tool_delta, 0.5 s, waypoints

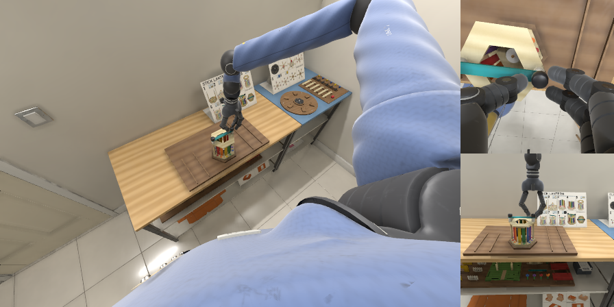R 6 673 645, 0 100 0, 78 0 62, 25, tips 0 -24 176, 15 23 178, -15 23 178. Base. Head -20 55. Camera 887, 0 82 57, 100 0 0

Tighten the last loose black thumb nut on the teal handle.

R499500502500500468489t500507501i500498500m500492500 B500500500 E501500
